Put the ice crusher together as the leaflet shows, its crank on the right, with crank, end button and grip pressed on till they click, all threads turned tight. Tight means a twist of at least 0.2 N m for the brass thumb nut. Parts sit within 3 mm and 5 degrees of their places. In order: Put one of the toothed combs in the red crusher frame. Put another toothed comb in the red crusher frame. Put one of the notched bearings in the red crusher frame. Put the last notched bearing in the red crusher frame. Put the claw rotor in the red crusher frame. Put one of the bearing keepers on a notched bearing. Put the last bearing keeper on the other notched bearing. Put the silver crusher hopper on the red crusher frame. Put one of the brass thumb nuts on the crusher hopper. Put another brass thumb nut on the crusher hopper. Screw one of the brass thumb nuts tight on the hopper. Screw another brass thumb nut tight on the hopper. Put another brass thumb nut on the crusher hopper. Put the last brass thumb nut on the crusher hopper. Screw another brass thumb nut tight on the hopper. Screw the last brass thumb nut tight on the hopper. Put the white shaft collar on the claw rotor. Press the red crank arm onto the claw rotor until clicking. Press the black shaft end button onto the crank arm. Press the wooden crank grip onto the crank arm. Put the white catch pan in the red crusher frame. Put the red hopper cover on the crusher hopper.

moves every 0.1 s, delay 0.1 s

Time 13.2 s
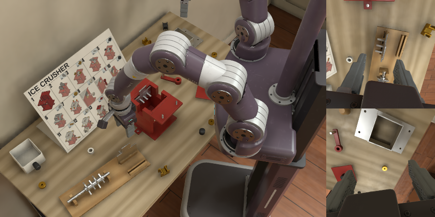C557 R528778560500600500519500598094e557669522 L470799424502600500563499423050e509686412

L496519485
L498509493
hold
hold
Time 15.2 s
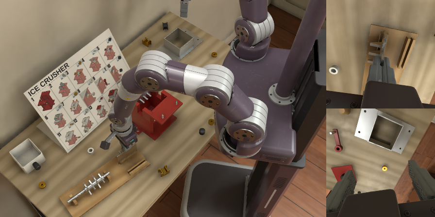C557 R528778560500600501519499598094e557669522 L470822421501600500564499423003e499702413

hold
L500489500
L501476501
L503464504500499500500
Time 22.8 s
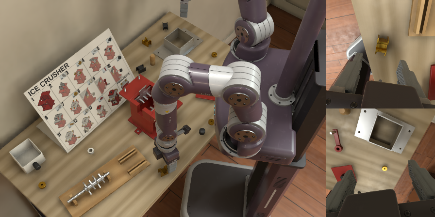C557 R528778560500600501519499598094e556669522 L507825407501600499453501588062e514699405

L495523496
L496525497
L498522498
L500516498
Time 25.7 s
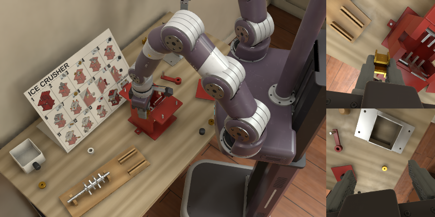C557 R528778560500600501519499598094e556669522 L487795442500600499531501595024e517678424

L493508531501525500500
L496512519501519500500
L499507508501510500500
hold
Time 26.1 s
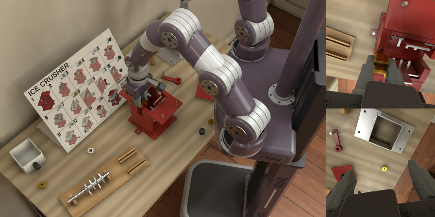C557 R528778560500600501519499598094e556669522 L484797456500600499563501577024e516683431

hold
hold
hold
L500503498
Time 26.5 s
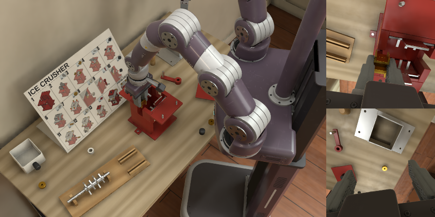C557 R528778560500600501519499598094e557669522 L484798456500600500565500576024e516684432

L501506498500500499500
L501507498
L501506499
L501507499500500500500
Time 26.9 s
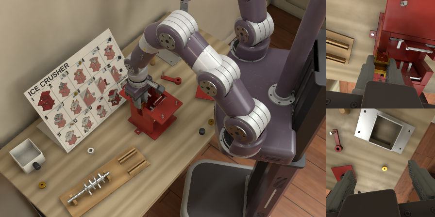C557 R528778560500600501519499598094e556669522 L484800456501600499565500576024e514686432

L501507499
hold
hold
hold
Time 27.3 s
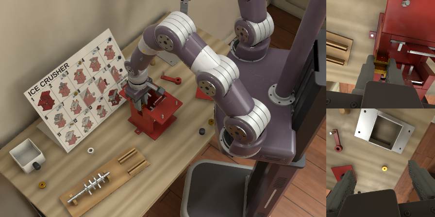C557 R528778560500600501519499598094e556669522 L484803456501600499565500576024e513688433

L501512498
L501525499
L501527499
L501521499
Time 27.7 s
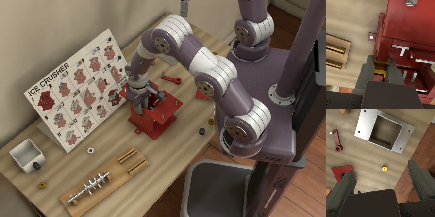C557 R528778560500600501519499598094e556669522 L484810456502600499565500576024e511692435

L501511499
hold
hold
hold
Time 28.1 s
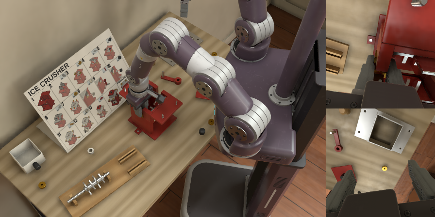C557 R528778560500600501519499598094e556669522 L484814456501600499565500576024e509696436

R492508501500502500468 L501501498500500500510
R484518503500504500500 L501499498500500500508
R475528506500507500500 L501489499
R468535507500509500500 L501477499
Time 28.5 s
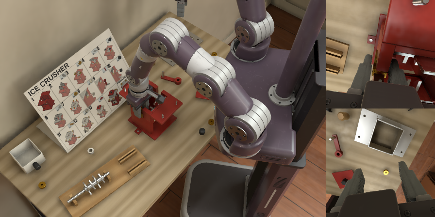C557 R524782561500600500521500598062e553672525 L484814456501600499565500576032e509696436

R464540508500511500500 L500466496500495500500
R461543508500513501500 L497462491500487500512
R460543508501514501500 L489469480500472500500
R460543508501514501500 L480479468500457500500
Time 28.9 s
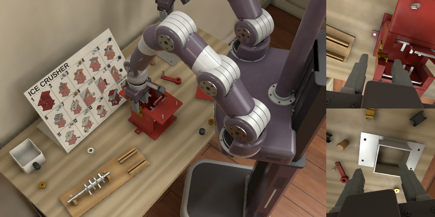C557 R509799565501600499537500593062e539688533 L483802455501600500558500581044e514686432

R461543508501514501500 L475493461499450500500
R464541508501515501500 L473503459499448500500
R474536506501514501500 L473510460499448500500
R484529503501511501500 L472512460499448501500
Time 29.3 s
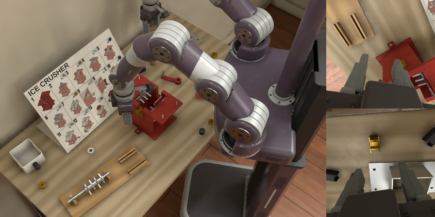C557 R490820569502600499558500581062e527709538 L471798438501600500483500599044e509684421

R493516501501507501500 L473514459499448501500
L473515458499448501500
R501499499 L473515458499448501500
L473515459499448501500
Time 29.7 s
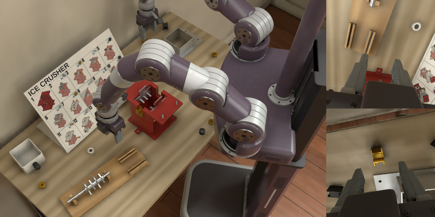C557 R488826570501600500565500576062e524718539 L459805421502600500419501558044e500691412

L472515460499448502500
L472515460499449502500
L473514460499451501500
L475513462499454501500
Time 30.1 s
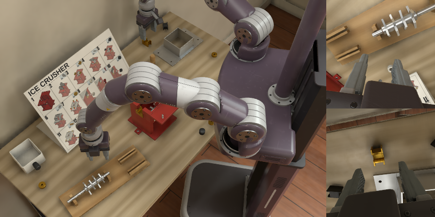C557 R487826570501600500565500576062e524718539 L446811404501600500401501485044e493701401

L479511468499461502500
L484509475499470501500
L491505486500483501500
hold
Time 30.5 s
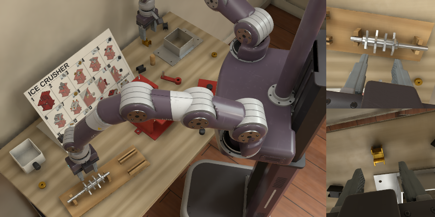C557 R487826570501600500565500576062e524718539 L438815393501600500420501440044e488710393

hold
L501499499
hold
hold
hold
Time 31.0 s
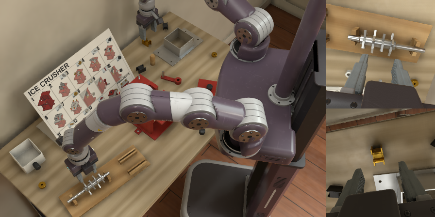C557 R488826570501600500565500576062e524718539 L437816392500600500423500437044e488711393

R501498499
hold
hold
hold
R498507501499500500484
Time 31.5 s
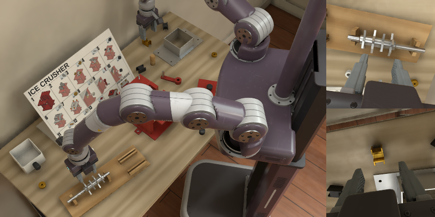C557 R488826570501600500565500576062e524718539 L437816392500600500423500437044e488711393

R495517502
R495524502
R496526502
R498522501
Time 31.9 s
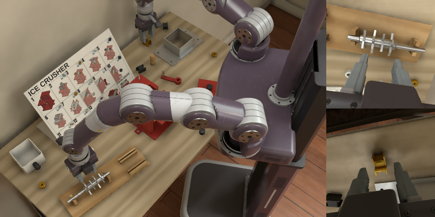C557 R485834571501600498565500576046e523726540 L437816392500600500423500437044e488711393

R500516500
R501508499
hold
hold
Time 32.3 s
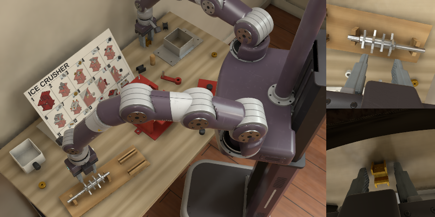C557 R485840571501600499565500576046e522733540 L437816392500600500423500437044e488711393

R500499499500500501460
R501499500500500501460
R501499500500500500462
hold
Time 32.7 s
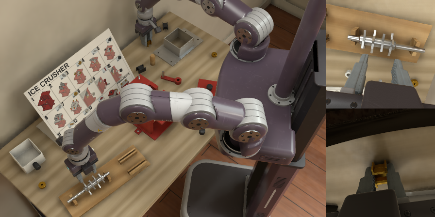C557 R485840571500600499565501576024e522733540 L437816392500600500423500437044e488711393

hold
hold
R501488496501502500500
R501477491501503500500
R502468480500504500500
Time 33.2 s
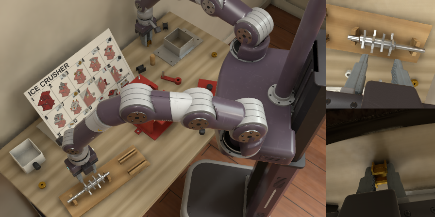C557 R485839571501600499566500575024e522731540 L437816392500600500423500437044e488711393

R504463469499505500500
R506462460499504500500
R507464454500503499500
R508467450
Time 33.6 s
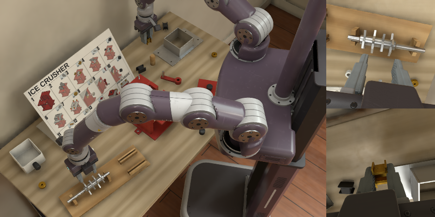C557 R486824559499600500570501571024e522712533 L437816392500600500423500437044e488711393

R508469448
R508471447
R509473447499499500500
R510475446499498500500
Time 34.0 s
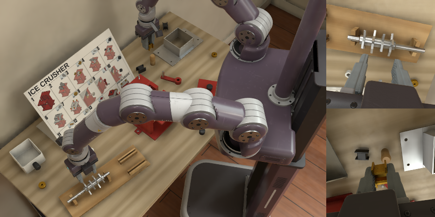C557 R489811537500600501571500570024e523695519 L437816392500600500423500437044e488711393

R510477446499497499500
R510479445499497499500
R511480444499496500500
R511482444499496500500
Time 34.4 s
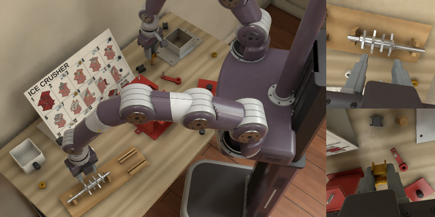C557 R492803517500600501569499573024e527684504 L437816392500600500423500437044e488711393

R512485444499496499500
R512490445499496499500
R511495449
R510504459498500500500
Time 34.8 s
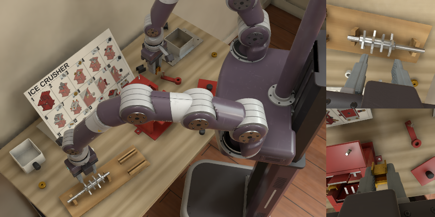C557 R497796493500600501565499576024e531677489 L437816392500600500423500437044e488711393

R508510472498502500500
R504508486
R502502496
hold
